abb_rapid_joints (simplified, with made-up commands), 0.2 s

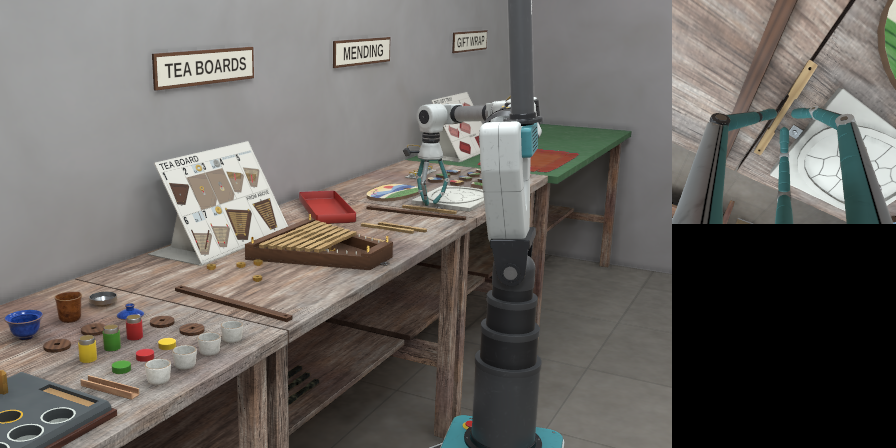R joints 68 92 -71 59 -86 83 -115, 386 -758 34, -1 0 -100, -13 -99 0, 27, tips 0 -19 200, 17 10 199, -17 10 200. Torso joints 285. Base. Camera -212 1920 687, 32 -91 -26, -94 -33 1
MoveAbsJ [67.8,91.5,-71.3,58.9,-85.5,82.9,-115.4], v10, fine, tool0;
g_MoveTo 26.6;
Set_thumb [0.0,-19.5,200.1];
Set_index [17.1,10.0,199.4];
Set_middle [-16.8,10.4,199.8];
Set_torso [285.2];
Set_base [0.0,0.0,0.0];

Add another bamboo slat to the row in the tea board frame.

MoveAbsJ [66.5,91.6,-72.4,59.2,-84.3,80.8,-115.3], v50, fine, tool0;
g_MoveTo 26.7;
Set_thumb [0.0,-19.5,200.0];
Set_index [17.4,10.6,199.4];
Set_middle [-16.7,10.4,199.8];
Set_base [0.1,0.0,0.0];
